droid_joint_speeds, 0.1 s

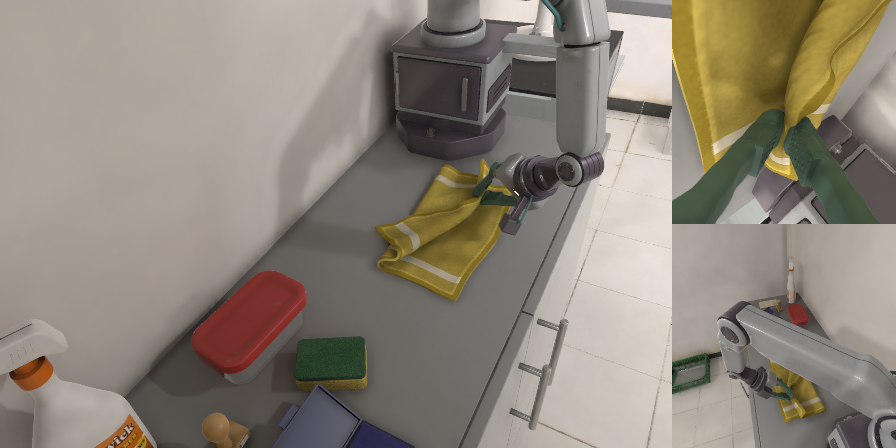R joints -46 75 90 -16 64 65, 232 163 858, -32 -69 -65, 4 -69 72, 3. Camera 959 387 1434, -61 -47 -64, -53 84 -11

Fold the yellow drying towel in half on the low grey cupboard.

[-0.03, 0.02, -0.09, 0.03, 0.07, -0.01, 1.00]
